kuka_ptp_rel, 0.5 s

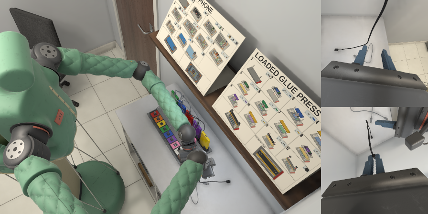R joints 106 54 -118 110 78 -52 -128, 810 -268 395, 37 16 -91, -18 98 10, 8. L joints 55 18 -73 93 70 -52 -18, 750 -225 250, 9 -70 -71, -99 -12 0, 42. Torso joints 916. Base. Camera 578 -699 1625, 2 54 -84, 100 -9 -3

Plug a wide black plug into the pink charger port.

R: PTP_REL {A1 10.69, A2 2.99, A3 2.05, A4 8.25, A5 -7.36, A6 -11.81, A7 14.47}
R: GRIP(0.0)
L: PTP_REL {A1 0.01, A2 -0.02, A3 0.02, A4 -0.07, A5 0.07, A6 -0.01, A7 -0.06}
